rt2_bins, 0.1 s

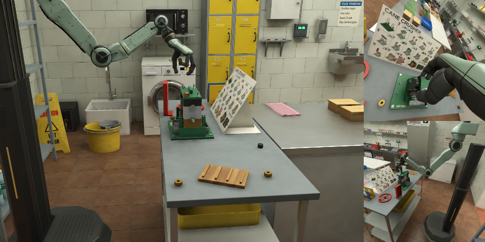R 719 94 1139, -8 -5 -100, 93 -36 -5, 47, tips 19 23 148, 31 89 150, 8 90 150, -13 48 80. Base. Camera 600 -1578 1460, 6 94 -33, 100 -7 0

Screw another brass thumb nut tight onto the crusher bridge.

0 125 132 118 128 128 142 149 128 128 128 128 128 128 128 128 128 128 128 128 128 128 128
